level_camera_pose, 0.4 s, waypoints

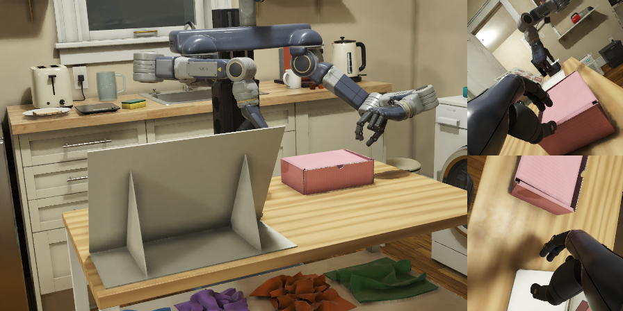R 16 371 1562, -48 87 -14, 88 47 -7, 47, tips 15 16 124, 24 77 125, 6 78 126, -10 40 66, -21 39 60. L 380 373 1698, -53 82 -22, 76 57 31, 23, tips 15 -28 125, 24 -65 125, 6 -66 125, -10 -40 66, -22 -39 59. Base. Camera 494, -1 23 97, 100 5 0
R504593641452587486588547493047t500500500i500500500m500500500r500500500l500500500 L595593675447582478576557531023t500500500i500500500m500500500r500500500l500500500 B500500500

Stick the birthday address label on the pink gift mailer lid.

R481594636439573468570568523047 L594591676453586481581550531023
